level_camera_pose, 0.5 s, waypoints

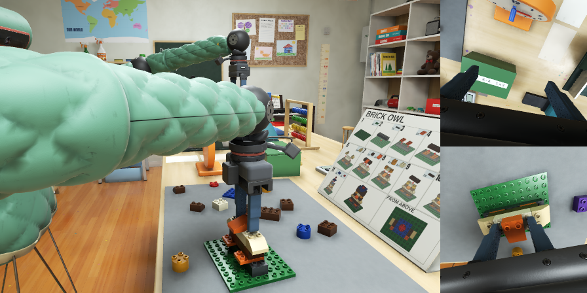R 49 262 531, 0 100 0, 33 0 -94, 45. L 71 64 1204, 0 100 0, -26 0 97, 110. Camera 358, 0 22 98, 100 1 0
R512565383500600500533500406045 L518516551500600500474500597110

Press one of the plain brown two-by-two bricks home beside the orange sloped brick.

R513559383500600500533500406045
